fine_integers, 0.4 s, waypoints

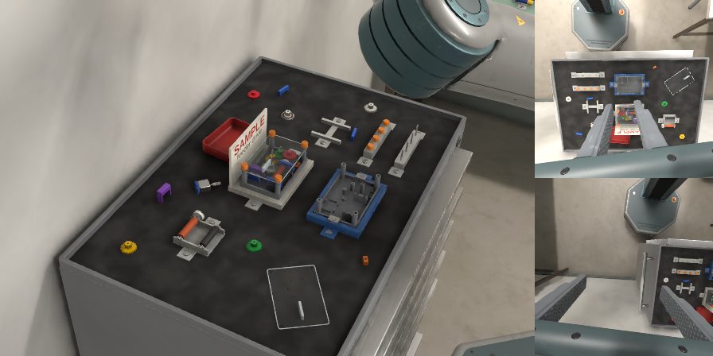R 471 -225 416, 0 0 -100, 0 100 0, 128. L 453 265 349, 0 0 -100, -22 98 0, 36. Base. Camera 122 1153 858, 38 -65 -66, -85 -53 3
47099,-22534,41616,1,-31394,-32,12800,45345,26479,34883,-3448,31201,-55,3641,0,0,0

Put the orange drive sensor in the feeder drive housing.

47060,-22403,41659,1,-31408,-4,12800,40061,38325,32305,-8765,30167,-35,2303,-8,9,-6
